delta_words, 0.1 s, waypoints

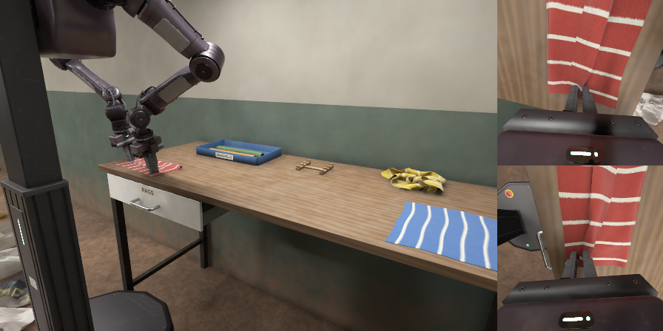R -367 335 1079, 11 98 17, 54 -20 81, 11. L -519 334 1245, 12 98 17, -54 21 -81, 9. Base. Camera 1202, 0 28 96, 100 0 0

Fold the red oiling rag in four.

R left 2 down 1 near 2 tipnear 1 open 3 L left 1 near 2 tipaway 0 open 5 B500500500
